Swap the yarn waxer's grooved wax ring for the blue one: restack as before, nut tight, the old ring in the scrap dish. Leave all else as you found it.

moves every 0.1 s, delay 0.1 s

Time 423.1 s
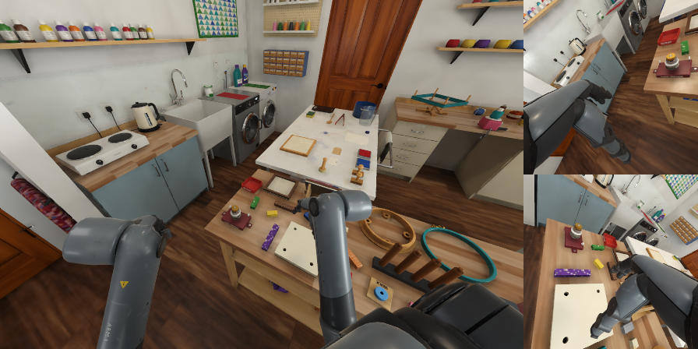C539 R541626342500600501462499592096t517487622i529606624m506607625r482607621e545627248 L429615316499600500538501407096t517513622i529394623m506393625r482393621e438626226

hold
B500500504
B500500513
B500500527
L499500499 B500500541
R498500500 L498500499 B500500552
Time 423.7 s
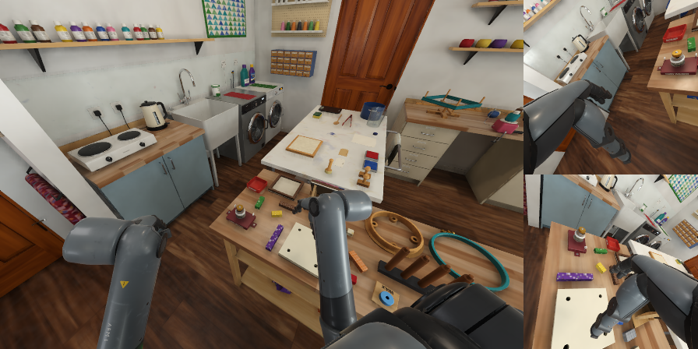C539 R541626342500600501462499592096t517487622i529606624m506607625r482607621e545627248 L429615316499600500538500407096t517513622i529394623m506393625r482393621e438626226

B500500561
R499499500 L499500499 B500500568
B500500574
B500500577
R499500500 B500500578
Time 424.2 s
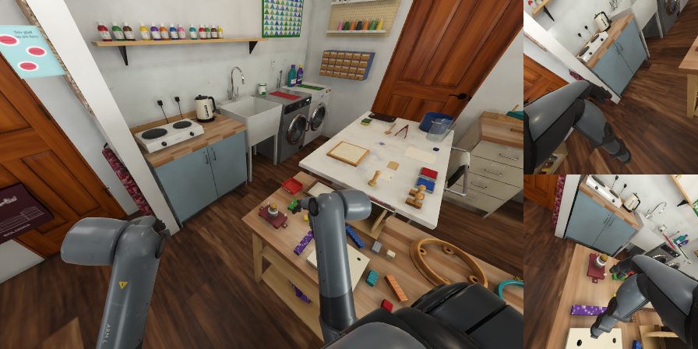C539 R541626342500600501462499592096t517487622i529606624m506607625r482607621e545627248 L428615316499600500538500407096t517513622i529394623m506393625r482393621e438626226

B500500576
B500500572
B500500566
R501500499 B500500558
B500500548
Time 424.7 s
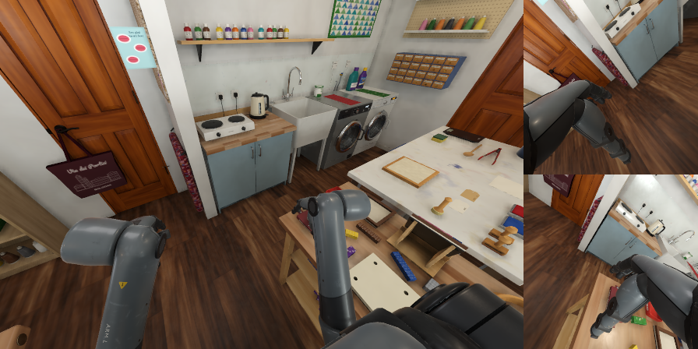C539 R541626342500600501462499592096t517487622i529606623m506607625r482607621e546627247 L428615316500600500538500407096t517513622i529394623m506393625r482393621e438626227

B500500535
R501500500 L501500501 B500500522
R502500500 B500500509
L502500501 B505500502
B514500499
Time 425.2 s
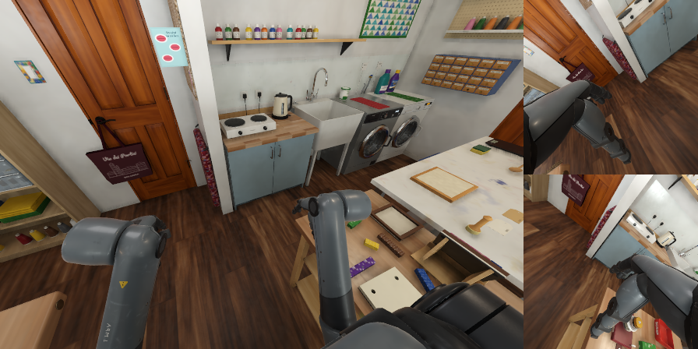C539 R541626343500600501462499592096t517487622i529606623m506607625r482607621e545628248 L429615317499600501538501407096t517513622i529394623m506393625r482393621e438626227

B526500499
B536500500
B546500500
B554500500
B560500500
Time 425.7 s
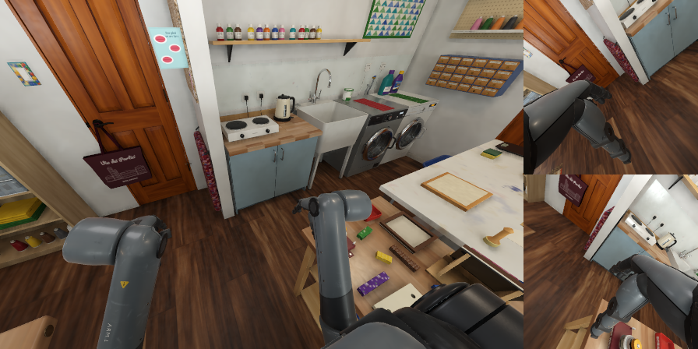C539 R541626343500600501462499592096t517487622i529606623m506607625r482607621e545627248 L429615316499600500538501407096t517513622i529394623m506393625r482393621e438626227

B564500501
B567500501
B568500500
B567500500
B563500500
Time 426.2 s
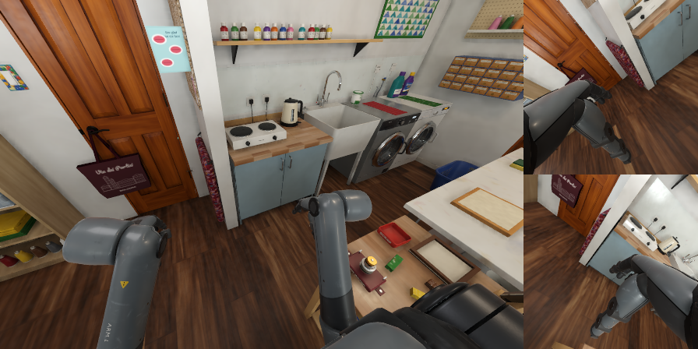C539 R541626342500600501462499592096t517487622i529606623m506607625r482607621e546627247 L429616316499600500538500407096t517513622i529394623m506393625r482393621e438626226

B558500500
R501499498 B551500500
B543500500
B533500501
B523500501
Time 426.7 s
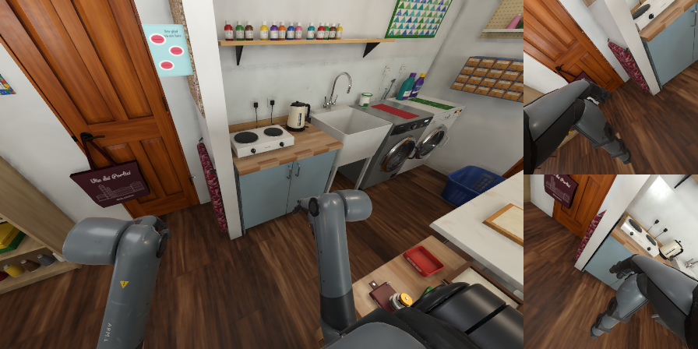C539 R541627342500600500462500592096t517487622i529606623m506607625r482607621e546627247 L429616316500600500538500407096t517513622i529394623m506393625r482393621e438626225

B512500500
B503500497
B499500491
B499500481
R501500500 B500500470
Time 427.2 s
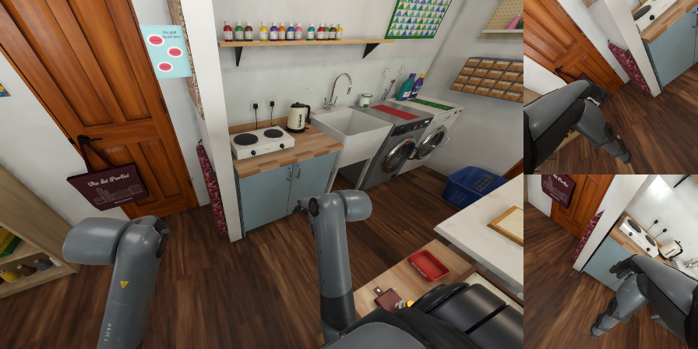C539 R541626343500600501462499592096t517487622i529606623m506607625r482607621e545628249 L429615317500600501538501407096t517513622i529394623m506393625r482393621e438626226

B500500460
R501501501 L501500502 B500500452
B500500446
B500500439
B500500433
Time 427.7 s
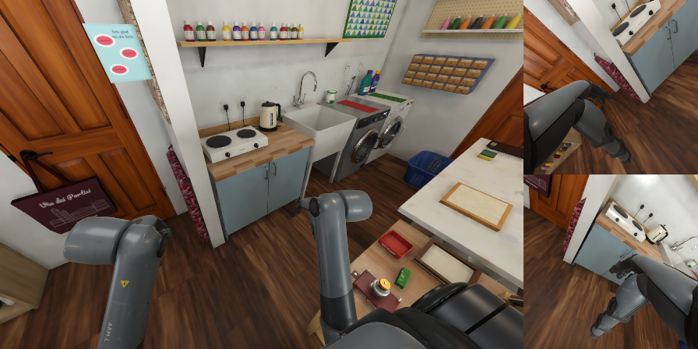C539 R541626342500600501462499592096t517487622i529606623m506607625r482607621e545627249 L429615317499600500538501407096t517513622i529394623m506393625r482393621e438626225

R501500500 B500500427
L501500501 B500500423
B500500420
B500500418
B500500416
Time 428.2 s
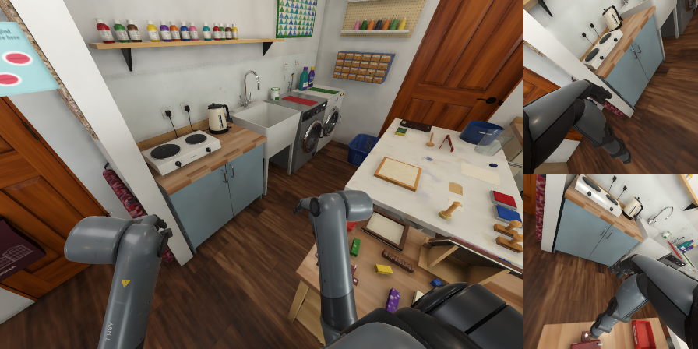C539 R542626342500600501462499592096t517487622i529606623m506607625r482607621e545627249 L429615317499600500538500407096t517513622i529394623m506393625r482393621e438626224

B500500416
B500500418
B500500421
B500500424
B500500428
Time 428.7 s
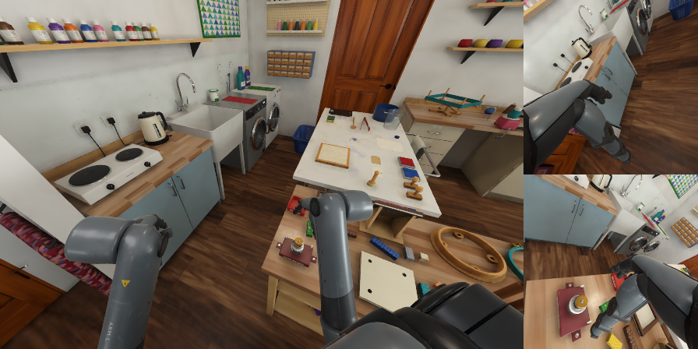C539 R542626342500600501462499592096t517487622i529606623m506607625r482607621e546627248 L429615317499600500538500407096t517513622i529394623m506393625r482393621e438626227

B500500434
B500500441
L499500499 B500500449
R499500500 B500500457
B500500465
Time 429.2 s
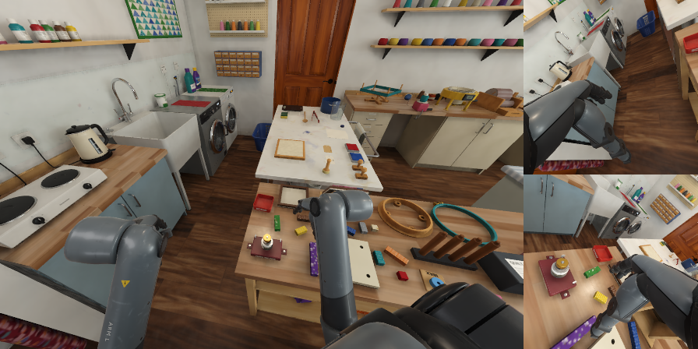C539 R542627342500600501462499592096t517487622i529606623m506607625r482607621e545627248 L429615316499600500538500407096t517513622i529394623m506393625r482393621e438626226

B500500474
R499499500 B500500484
R498499500 L499500499 B500500493
hold
hold
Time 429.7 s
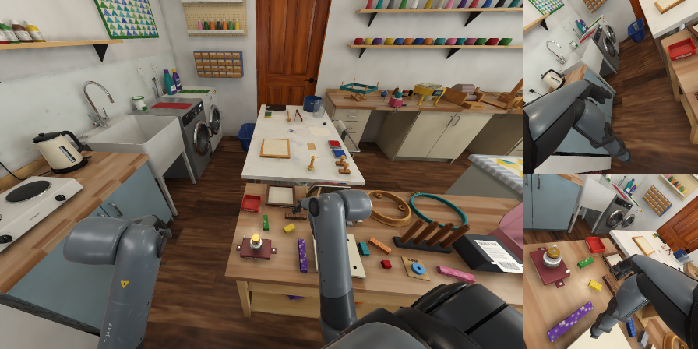C539 R541626342500600501462499592096t517487622i529606623m506607625r482607621e545627248 L429615316499600500538500407096t517513622i529394623m506393625r482393621e438626226

hold
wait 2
Rr500499500
Rr502482501
Rr504452490
Rr505438462
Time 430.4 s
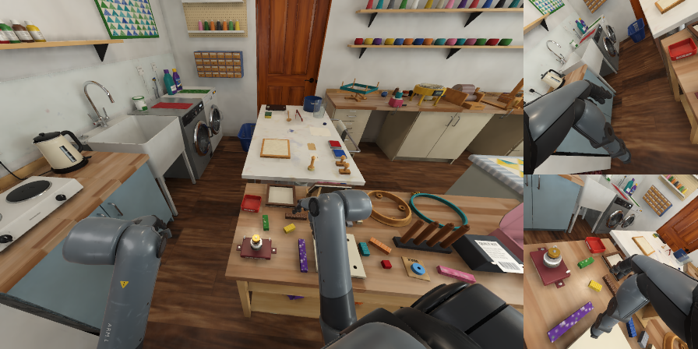C539 R541626342500600501462499592096t517487622i529606623m506607625r485571617e545627248 L429615316499600500538500407096t517513622i529394623m506393625r482393621e438626226

Rr503457451
Rr501483462
Rr500497480
Rr500500492
Rr500500495
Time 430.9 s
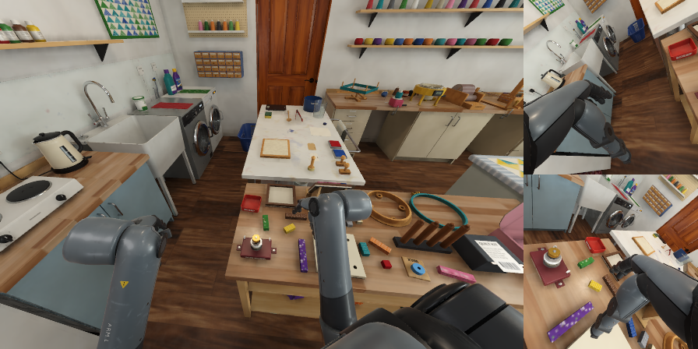C539 R541626342500600501462499592096t517487622i529606623m506607625r487540569e545627248 L429615316499600500538500407096t517513622i529394623m506393625r482393621e438626226

R499499501r500500498
R498497502502498499500
R496494505503496497500
R493491508505494496500
R489488511507492494500
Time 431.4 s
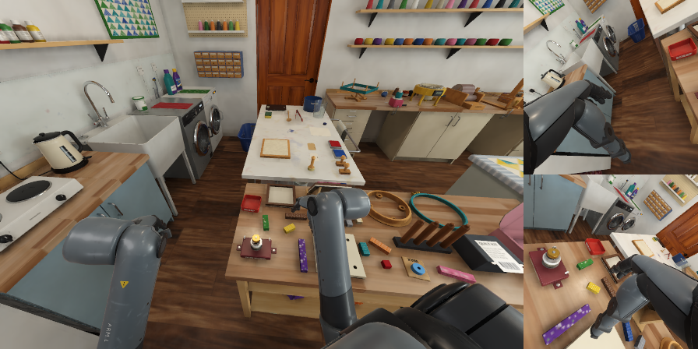C539 R539623345504600507456496590096t517487622i529606623m506607625r487540567e547628250 L429615316499600500538501407096t517513622i529394623m506393625r482393621e438626226

R486485513509490492500e512501511
R484482514510489491500e516501514
R481480515512487490500e517501517
R478477515514485488500e517500520
R475475515515483486500e519498522
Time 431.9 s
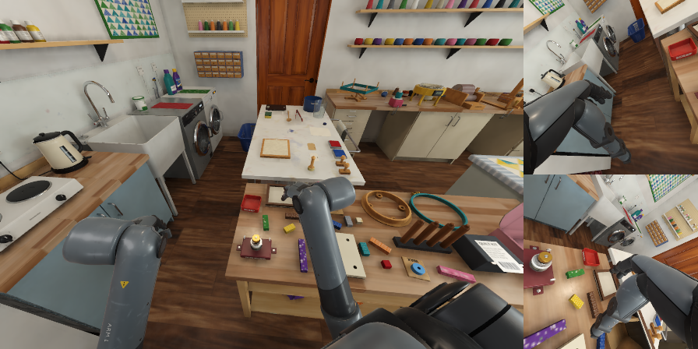C539 R531614353518594528437489577096t517487622i529606623m506607625r487540567e555628258 L429615316499600500538500407096t517513622i529394623m506393625r482393621e438626226

R471474514516481484500e521496525
R468475512518480482500e523494526
R466476509519479480500e525492528
R465476506520478478500e526489530
R463479503521477477500e527485531
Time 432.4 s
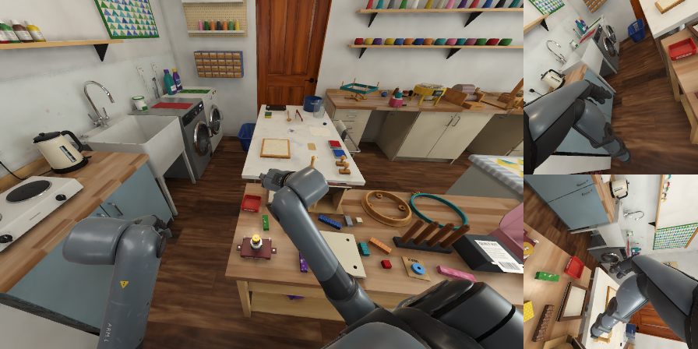C539 R514599360531569565411497545096t517487622i529606623m506607625r487540567e567624274 L429615316499600500538500407096t517513622i529394623m506393625r482393621e438626226

R463483500521477475500e528481532
R465488497521477473500e528477532
R467494495522476471500e529473532
R471500493522476469500e530469531
R475507492522477468500e530465530
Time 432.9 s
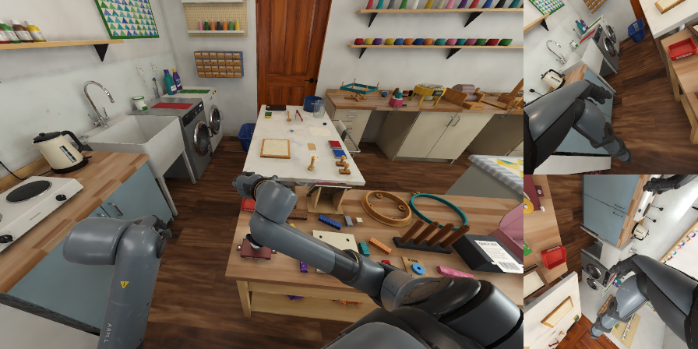C539 R494593358517516597409541509096t517487622i529606623m506607625r487540567e582611291 L429615316499600500538500407096t517513622i529394623m506393625r482393621e438626226

R476513492521476469500e528459530
R469517490520473474500e522457530
R455518485516469485500e511458531
R443519478509466496500e500462531
R441521472503464501500e493464530
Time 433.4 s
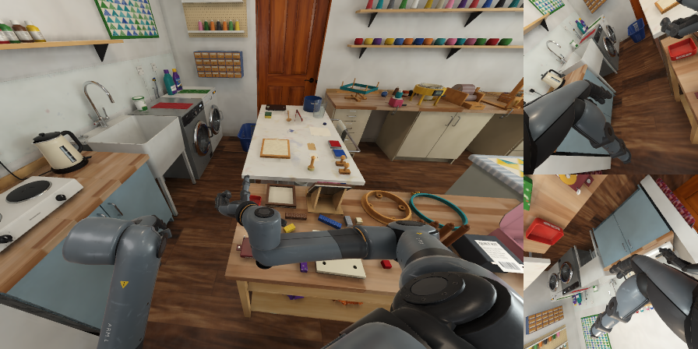C539 R469601350465487593428567483096t517487622i529606623m506607625r487540567e589590307 L429615316499600500538501407096t517513622i529394623m506393625r482393621e438626226

R449527467498464500500e491463528
R463534466494465496500e490462525
R477538467491467493500e490462522
R486538469488469491500e487465520
R491535470486472488500e484469518
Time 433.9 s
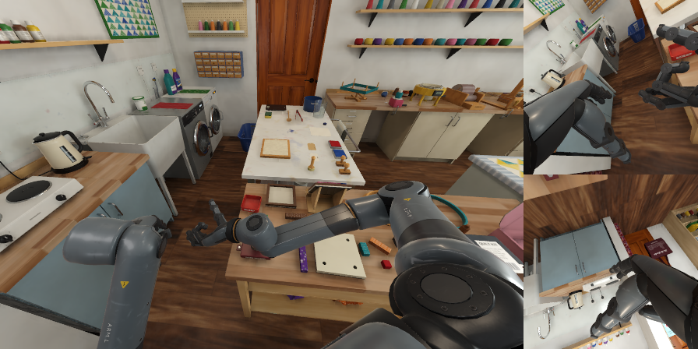C539 R454618333422500562454568443096t517487622i529606623m506607625r487540567e584572320 L429615316499600500538501407096t517513622i529394623m506393625r482393621e438626226

R494531471484474486500e479473517
R498527472483476484500e474473517
R505527477485478480500e470474516
R513525483487481476500e471476513
R521523490489483473500e471476511
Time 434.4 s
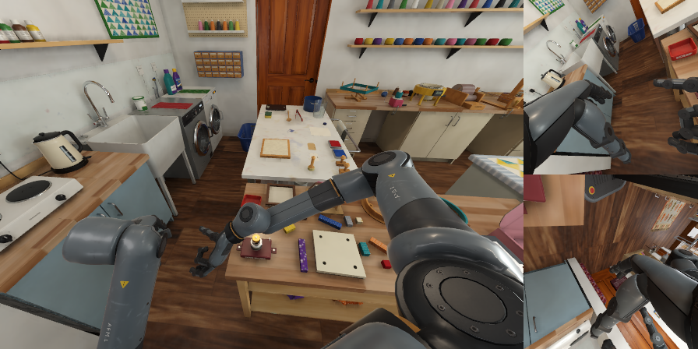C539 R455636319411540522505556417096t517487622i529606623m506607625r487540567e572559327 L429615316499600500538501407096t517513622i529394623m506393625r482393621e438626226

R528519497492486471500e472476509
R532514504496487470500e473477507
R533509509500485471500e474479506
R532505512504483474500e474484504 Le500500500
R529502514506480477500e477487503
